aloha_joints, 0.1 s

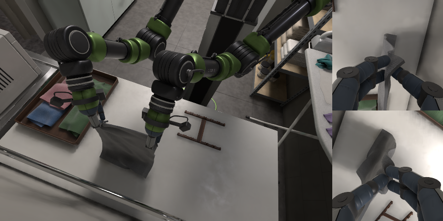R joints 18 42 85 34 -96 140, 702 -347 1141, 6 4 -100, -81 -59 -7, 0, tips 0 -8 146, 12 6 147, -12 6 147. L joints -36 51 67 -27 -76 -148, 704 -157 1145, 16 -1 -99, 99 -1 16, 0, tips 0 9 146, 12 -5 148, -12 -5 147. Torso joints 695. Base. Camera 861 -110 1628, -48 -8 -87, -32 94 9
[-0.628, 0.886, 1.174, -0.466, -1.323, -2.577, 0.00, 0.000, 0.009, 0.146, 0.012, -0.005, 0.148, -0.012, -0.005, 0.147, 0.309, 0.732, 1.492, 0.599, -1.674, 2.435, 0.00, 0.000, -0.008, 0.146, 0.012, 0.006, 0.147, -0.012, 0.006, 0.147, 0.695, 0.000, 0.000, 0.000]

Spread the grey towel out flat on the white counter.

[-0.654, 0.788, 1.293, -0.481, -1.333, -2.567, 0.00, 0.000, -0.009, 0.137, 0.012, 0.011, 0.140, -0.012, 0.007, 0.141, 0.318, 0.656, 1.571, 0.595, -1.700, 2.426, 0.00, 0.000, 0.008, 0.138, 0.012, -0.007, 0.141, -0.012, -0.006, 0.141, 0.695, 0.000, 0.000, 0.000]
